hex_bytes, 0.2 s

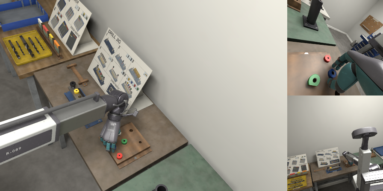R -49 1052 670, 0 100 0, -24 0 -97, 35, tips 15 23 122, 23 73 123, 6 73 123, -9 31 79, -18 32 70. Base. Camera 1093, 6 72 69, 100 -9 0

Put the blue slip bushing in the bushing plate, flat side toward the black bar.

7FB7F9816800800800BCC80184D7FF80078D8008007B3800800800800800800800800800800
